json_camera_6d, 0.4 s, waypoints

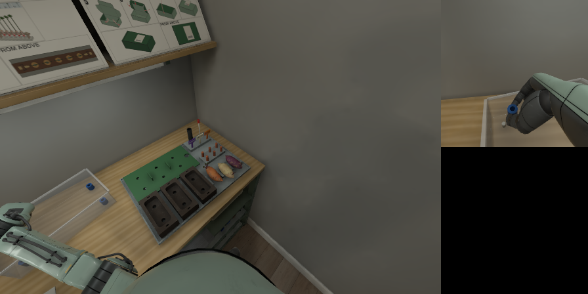R -783 302 628, -54 71 45, -36 -68 64, 8, tips 20 39 148, 21 77 150, 9 54 76, -14 52 67. Base. Camera 748, 0 -70 -71
{"arm": {"position": [-0.783, 0.302, 0.628], "rotation": [-0.759, -0.185, -0.625, -0.357, -0.684, 0.637], "gripper": 0.008, "thumb": [0.020, 0.039, 0.148], "index": [0.021, 0.077, 0.150], "middle": [0.009, 0.054, 0.076], "ring": [-0.014, 0.052, 0.067]}, "base": [0.000, 0.000, 0.000]}

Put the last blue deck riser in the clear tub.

{"arm": {"position": [-0.807, 0.335, 0.640], "rotation": [-0.756, -0.181, -0.629, -0.364, -0.682, 0.634], "gripper": 0.000, "thumb": [0.020, 0.047, 0.146], "index": [0.021, 0.070, 0.147], "middle": [0.009, 0.054, 0.076], "ring": [-0.014, 0.052, 0.067]}, "base": [0.000, 0.000, 0.000]}
